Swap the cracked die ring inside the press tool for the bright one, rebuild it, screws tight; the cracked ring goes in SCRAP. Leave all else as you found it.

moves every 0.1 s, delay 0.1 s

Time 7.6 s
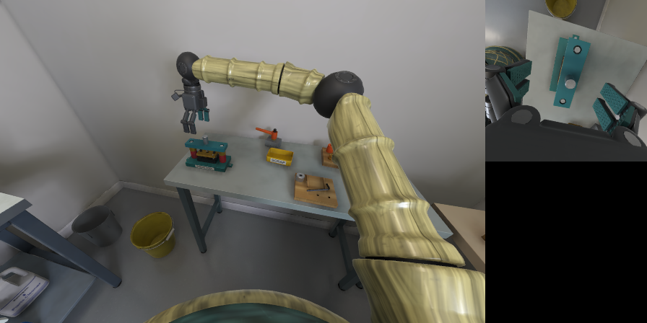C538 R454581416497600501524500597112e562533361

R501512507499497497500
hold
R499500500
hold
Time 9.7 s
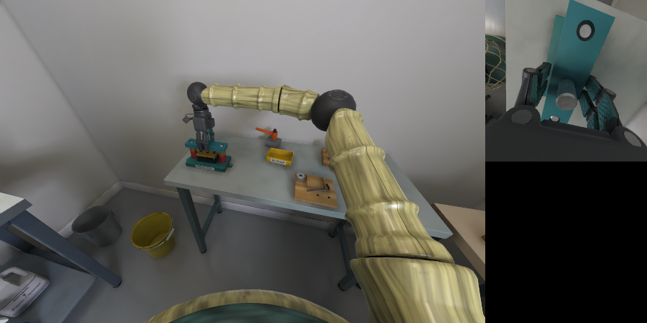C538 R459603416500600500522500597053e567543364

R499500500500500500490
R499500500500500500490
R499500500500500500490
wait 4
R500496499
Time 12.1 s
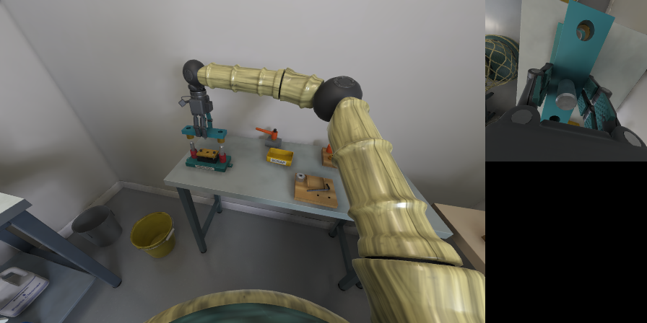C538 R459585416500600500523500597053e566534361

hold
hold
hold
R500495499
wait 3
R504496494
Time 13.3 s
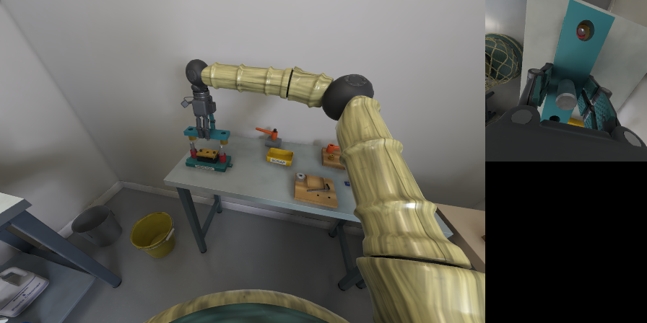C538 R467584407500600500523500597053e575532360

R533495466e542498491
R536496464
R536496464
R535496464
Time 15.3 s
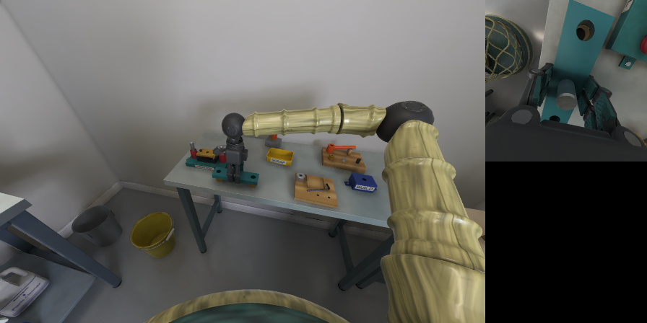C538 R496620379500600500522500597053e612548353

hold
R500497500
hold
R500500500500500500514
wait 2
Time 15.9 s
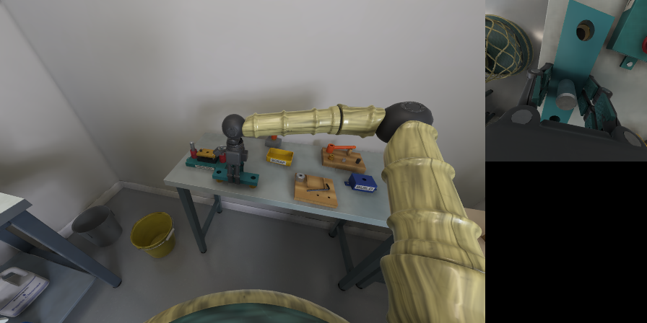C538 R496620380500600500523500597069e611548354

hold
R500499499
R499491499
R499482500
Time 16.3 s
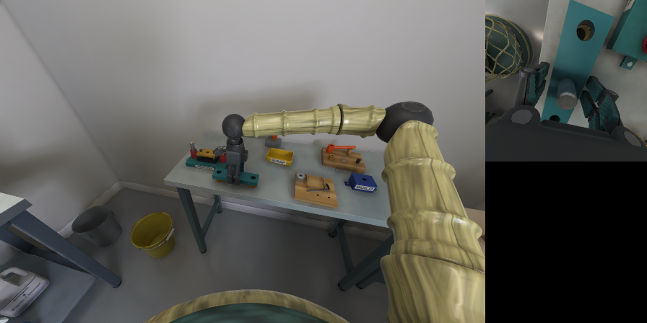C538 R495618379500600500523500597068e612547353

R500470500
R500461500500502500500
R497461502500508500500
R495467505500514500500e493484498
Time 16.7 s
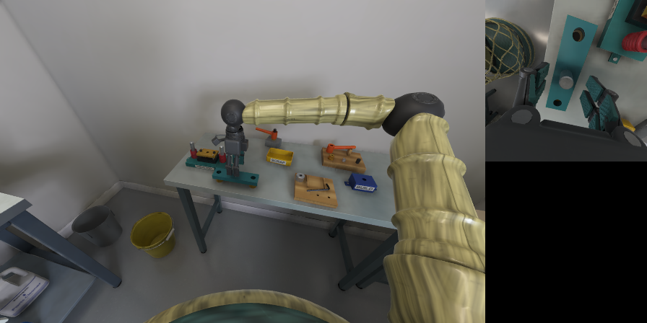C538 R495604380500600500528500596067e611539351

R490476511500517500500e488488501
R486483518500518500500e482489504
R481490523500518499500e476493508
R477493527500517500500e472493509
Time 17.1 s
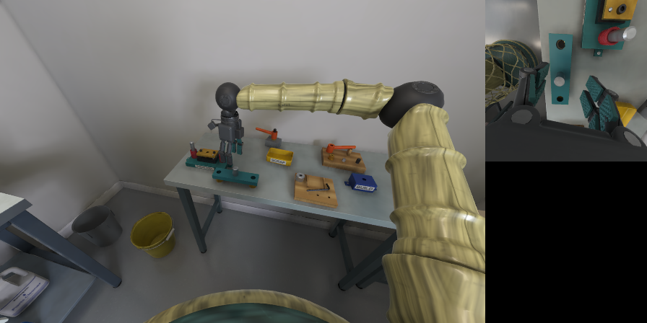C538 R489596387500600500552500585067e604535353

R476496529500517500500e470495509
R477496529501517500500e470496509
R476497529501517500500
R476496529501517500500
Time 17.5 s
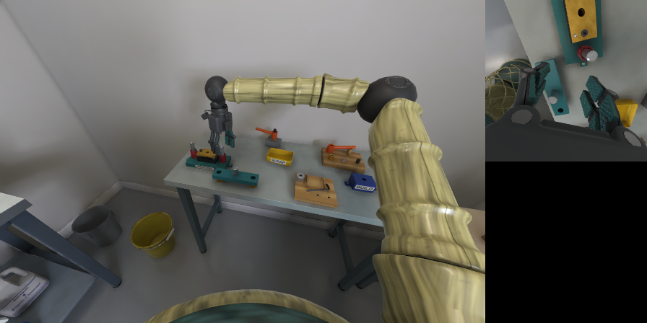C538 R479594400500600499573500568068e590533357

R476496529501517500500
R477496528501517500500
R482498523501513500500
R487499516501513501500
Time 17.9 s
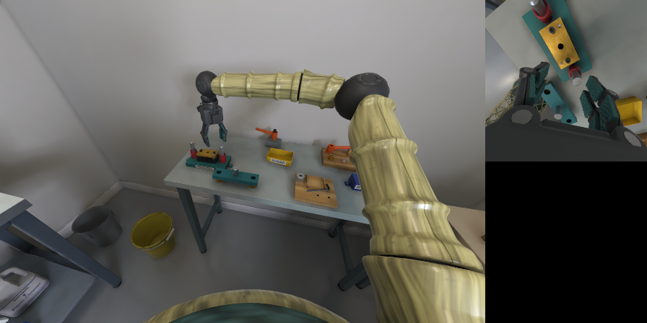C538 R470593412501600499587500549067e577532359

R494500508501525501500
R499501502501540500500
R500501500501546500500e498490496
R500501499500547500500
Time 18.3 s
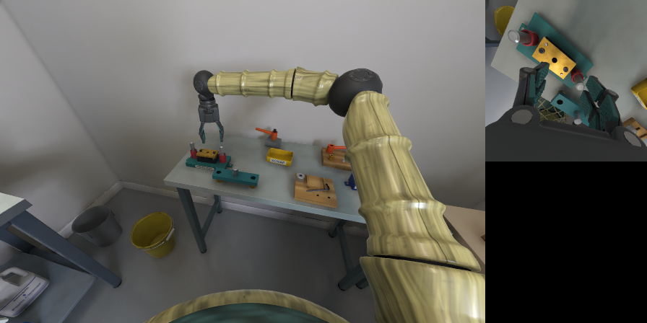C538 R468593414500600500599500489067e574528359

R500502500500548500500
R500501500500548500500
R499502499500548500500
R500502499500548500500
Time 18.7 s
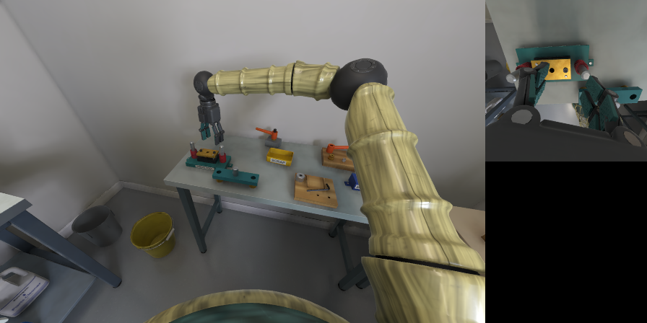C538 R468594414500600500573500432067e572523356

R500501500501547500500e496488495
R500501500500544500500
R500501500500527500500
R500500500500509500500
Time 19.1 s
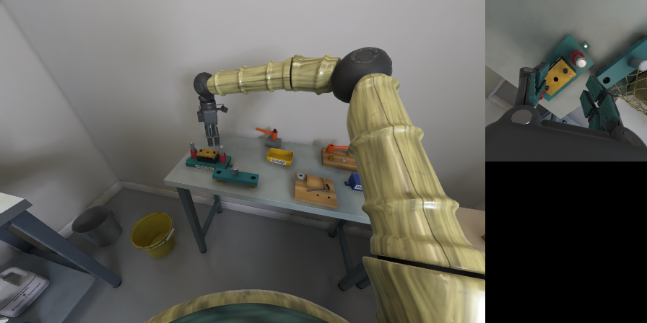C538 R468595414500600500522500402067e570518354

R500500500
hold
hold
hold
R500500500500500500460
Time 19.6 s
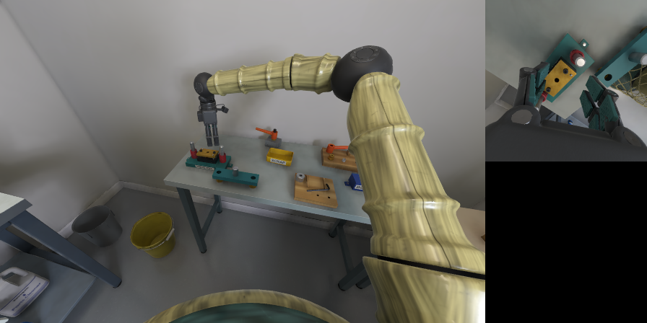C538 R468595414500600500521500402068e570518354

R500500500500500500460
R500500500500500500460
R499499499500500500475
hold
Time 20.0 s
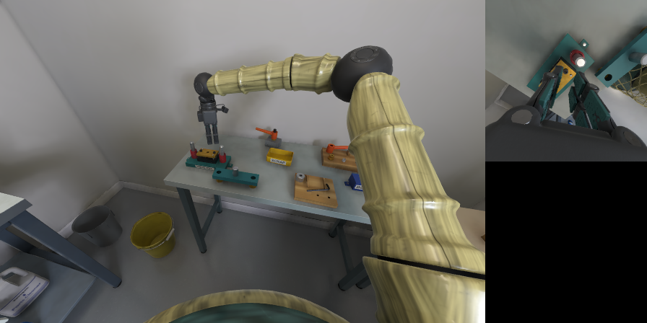C538 R468595414500600500521500402017e570518354

R500500500
R500504500
R500511500499500500500
R500518500498500500500
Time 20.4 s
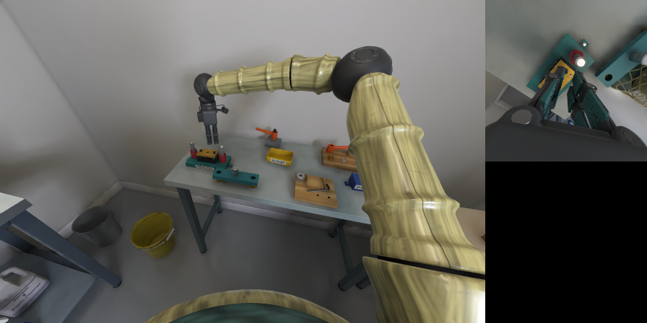C538 R468598414500600499521499402017e570519355

R499522501497500501500
R499522501
R500519500498500501500
R500515499
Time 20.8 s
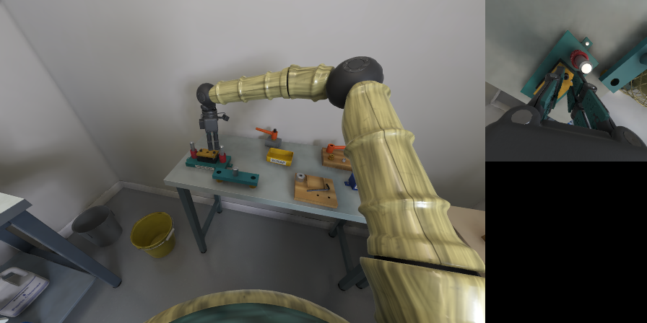C538 R468607414499600495521495402017e570524357

R500510500
R499507500
R499506500
R500505500
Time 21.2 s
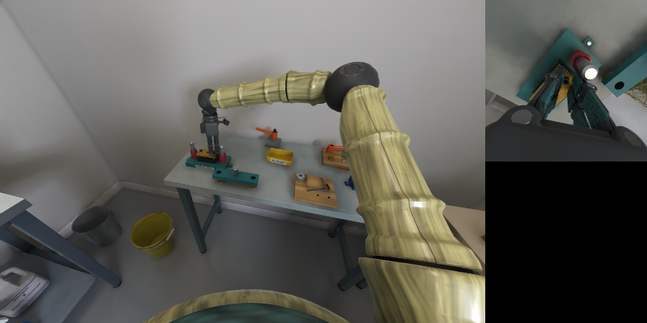C538 R468610415499600495521496402017e569526358

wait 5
R500501500
R500502500
hold
hold
hold
R500501500500500499489
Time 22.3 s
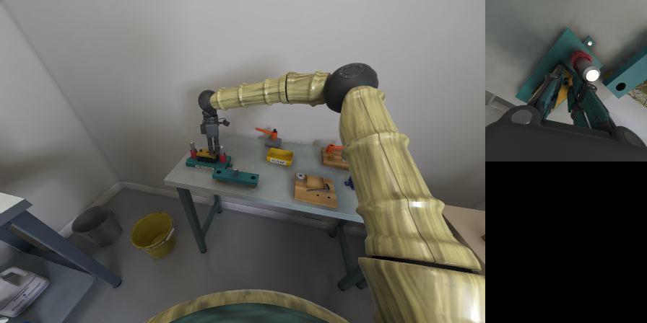C538 R468610415499600495521495402017e569527358

R500500500
R500500500500500500500
hold
hold
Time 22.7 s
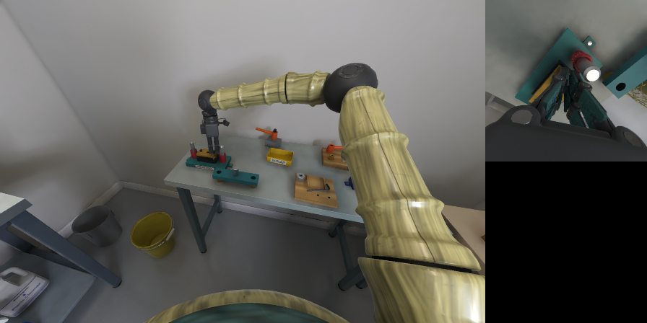C538 R468611414499600495521495402004e569527358

R500499499500479501500
R500499499501457502500
R500499499501450503500
R500499499500449503500
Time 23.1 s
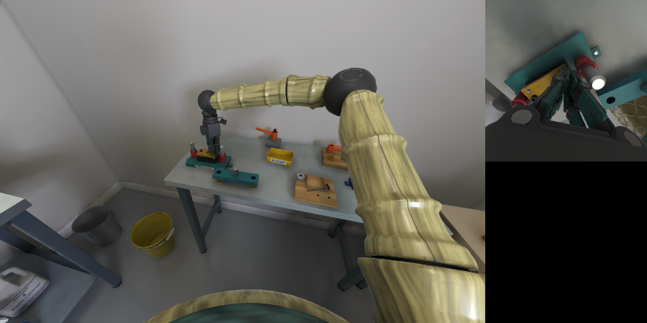C538 R468611414499600495573497431003e571531360

R500499499500449503500
R500499499500449503500e507517505
R500499499500449503500
R500499499500449503500
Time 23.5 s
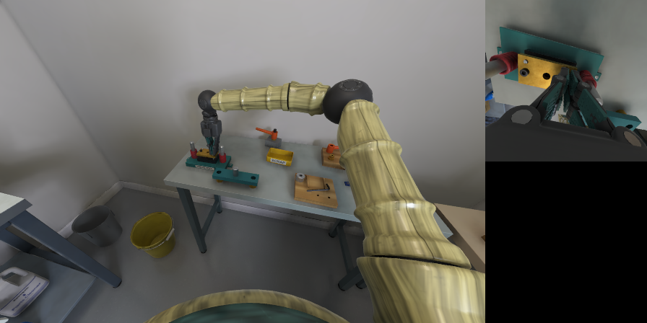C538 R468611414499600495600500493003e573538362

R500499499500450503500
R500499499501450503500
R500499499501449503500
R500499499500449503500e503516504
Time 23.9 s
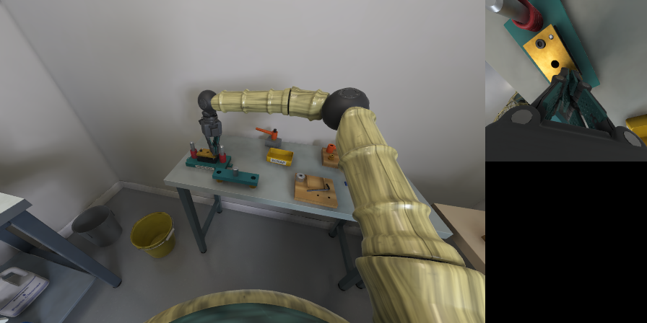C538 R468610414499600495570504572003e575543363

R500499499500450503500
R500499499500450503500
R500499499500450503500
R500499499501449503500
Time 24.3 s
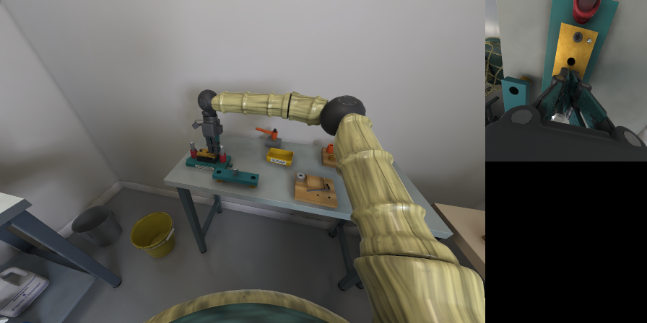C538 R468610414499600495500505600003e576548364

R500499499501449503500
R500499499500449503500
R500499499500449503500
R500499499500450503500e503513502
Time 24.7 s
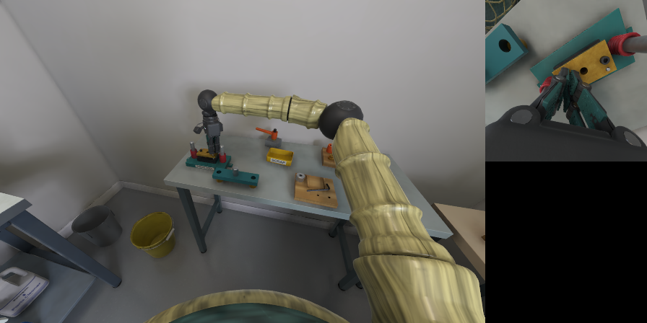C538 R468610414499600495437503578003e576552365

R500500499500449503500
R500500499500449503500
R500500499500450503500
R500500499500450503500
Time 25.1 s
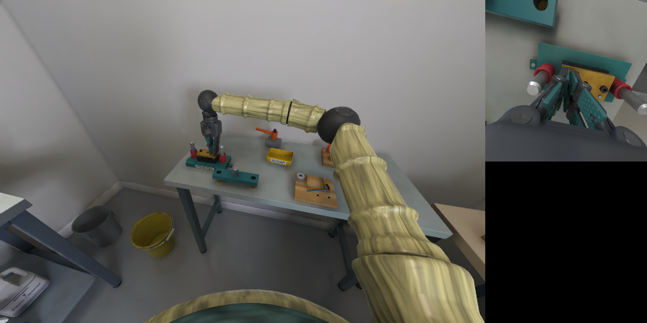C538 R468610414499600495401500512003e577556366

R500500499500449503500
R500500499500449502500e501510501
R500500499500449502500
R500500499500453503500
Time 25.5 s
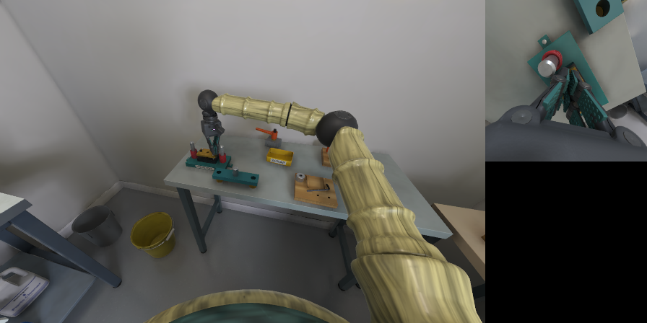C538 R468610414500600495421497439003e576560366

R500500499500471502500
hold
hold
hold
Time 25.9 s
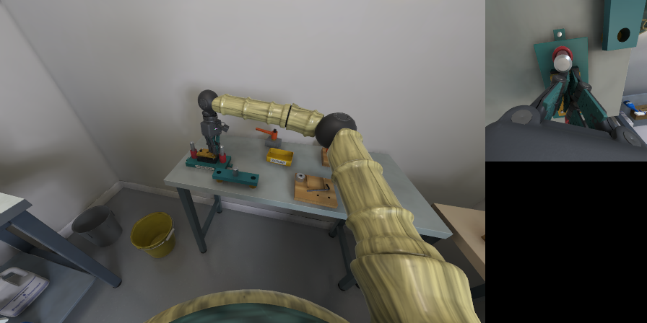C538 R468610414499600495440495420003e576560367

R500500499500500500508
hold
hold
hold
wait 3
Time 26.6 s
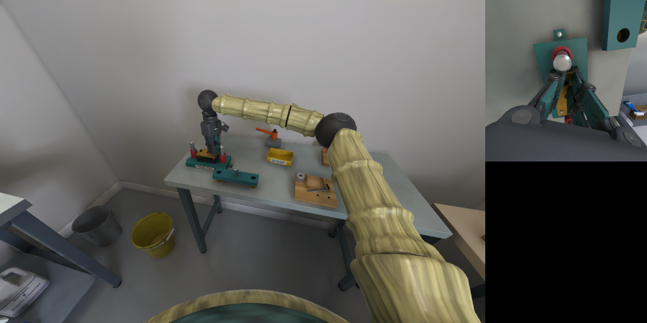C538 R468610414499600495440495420014e576560367

hold
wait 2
R500499500500521499500
R500498500500543498500
R500497500500550498500e501495499
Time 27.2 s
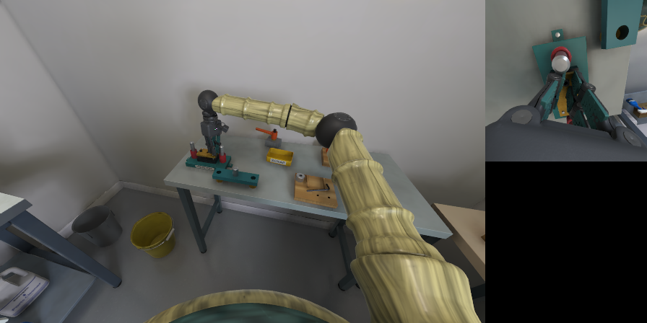C538 R468610415499600495418497444014e577559366

R500498499500550498500
R500500499500550498500
R499500500499550498500
R499500500499550498500
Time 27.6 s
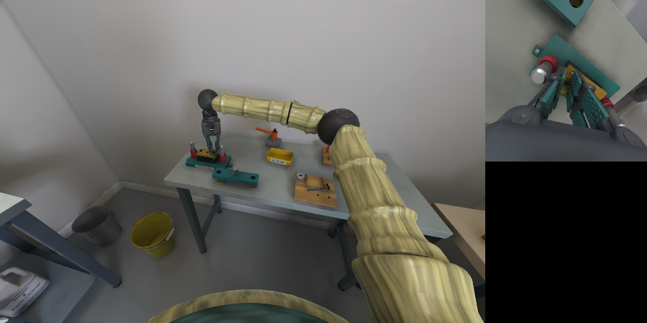C538 R468610414499600495401500516014e577556366

R500499500500550497500
R500499499500550497500e500495499
R500499499500550498500
R500501500500550498500
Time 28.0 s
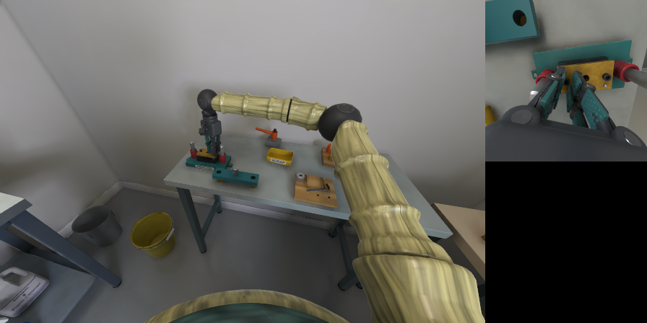C538 R468610414499600496440503580014e576553365

R500500500499550498500
R499499499499550498500
R500499500500550498500
R500499500500550498500
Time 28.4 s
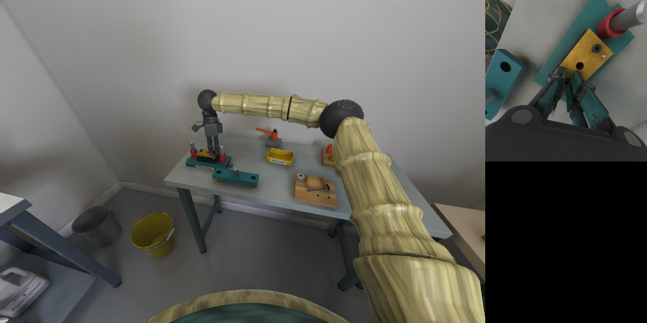C538 R468610414499600496513504599014e576548364

R500500499500550498500
R499500499500550498500
R500499500500550498500e498491498
R500499500500550498500
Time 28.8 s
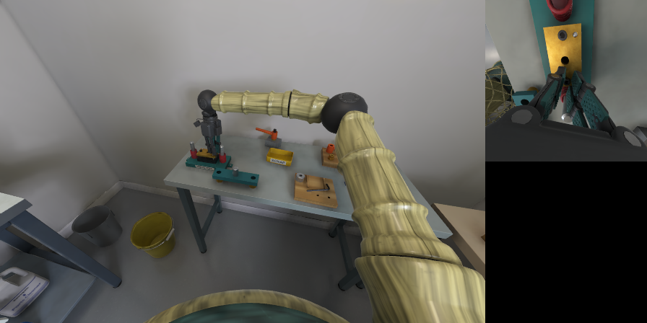C538 R468610414499600496572503570014e575543363

R500500500500550498500
R500499500500550498500
R500499500500551498500
R500500500500552498500
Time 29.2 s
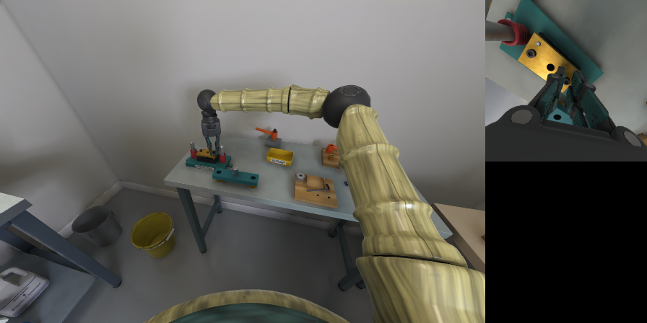C538 R468610414500600496600500500014e573537362

R500500500500552498500
R499500499500552499500e497488496
R499500500500553499500
R500501500500549498500
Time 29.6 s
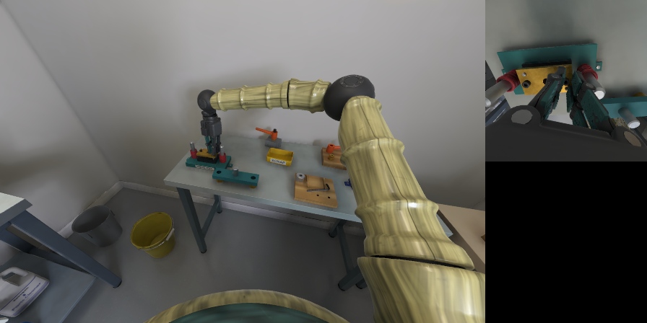C538 R468610414499600497570498428014e572531360

R500499500500530498500
R500499499500511500500
hold
R501500500500499500494
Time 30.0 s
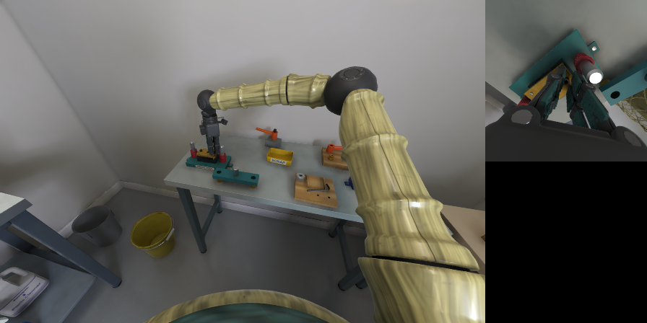C538 R468610414499600497538497408014e571528359

hold
hold
R500500499500500500500
R500500499500497500500
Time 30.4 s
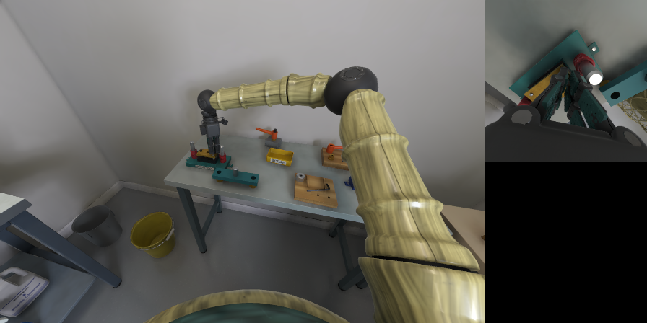C538 R468610414499600497539498408006e571528359

R500500499500478500500
R500500500500457501500
R500500499500448502500
R500500499500447502500e507518506
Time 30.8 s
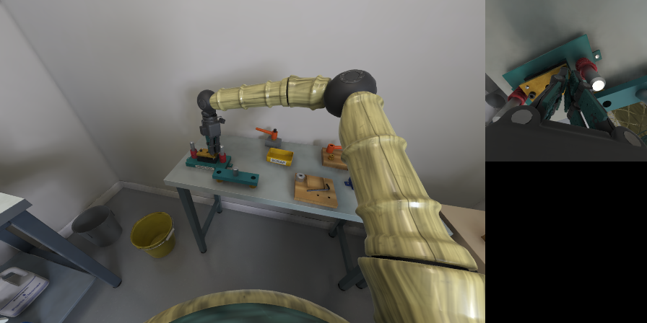C538 R468610414499600497574498433006e572533360

R500500499500448501500
R500500499500448501500
R499500499500447502500
R500500499500447502500
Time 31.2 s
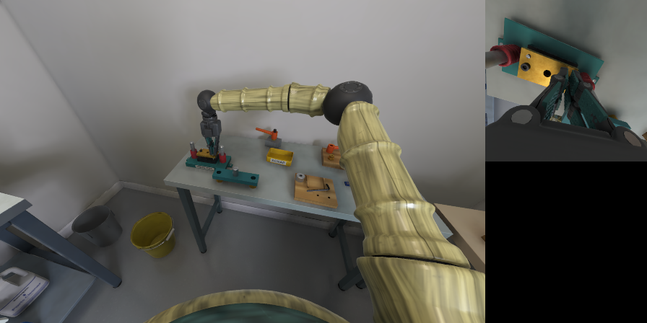C538 R468610414499600497599501516006e574539362

R500500499500448502500
R500500499500449501500e502515504
R500500499500450501500
R500500499500450502500
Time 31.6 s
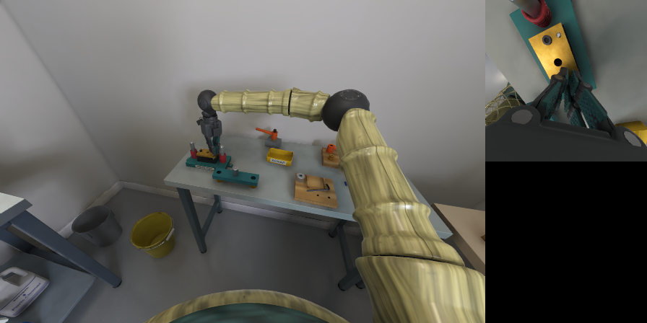C538 R468610414500600497566502575006e575545364

R500500499500450502500
R500500499500450501500
R500500499500450501500
R500500499500450502500
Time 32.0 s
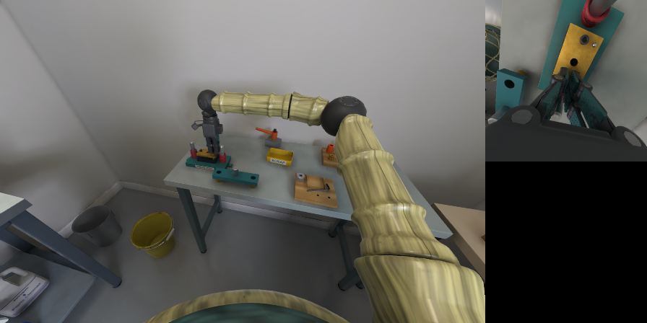C538 R468610414500600497496503600006e576549364

R500500499500450502500e502511502
R500499499500450501500
R500500499500450501500
R500500499500450501500
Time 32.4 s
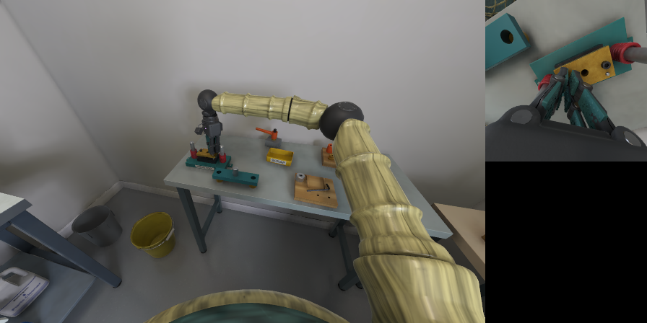C538 R468610414499600497421501562006e577553365

R500500499500450502500e501511502
R500500499500450502500
R500500499500450502500
R500500499501449501500
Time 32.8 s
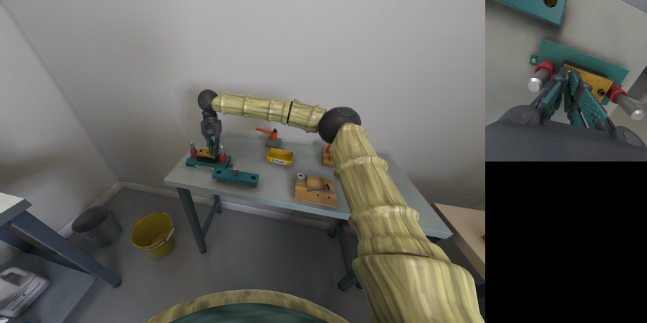C538 R468610414499600497400499499006e577556366

R500499499501450501500
R500499499500450501500e498509502
R500499499500455501500
R500500499500473501500
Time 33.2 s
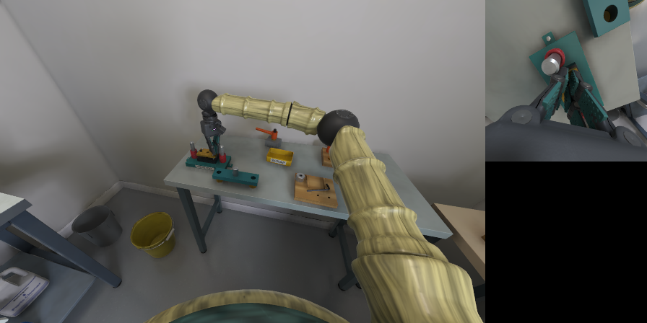C538 R468610414500600497428498431006e577559366

hold
hold
R500500499500501500508
hold
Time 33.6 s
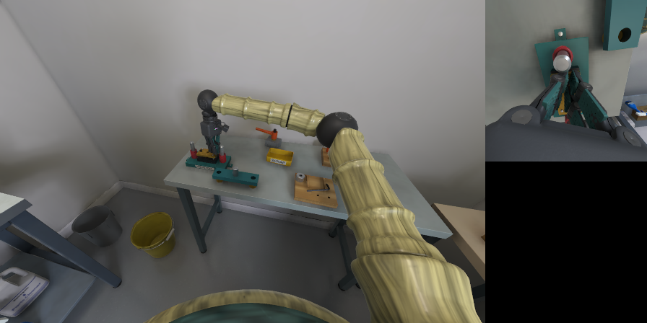C538 R468610414499600497440497420006e577560366

hold
hold
hold
R500499500500513499500
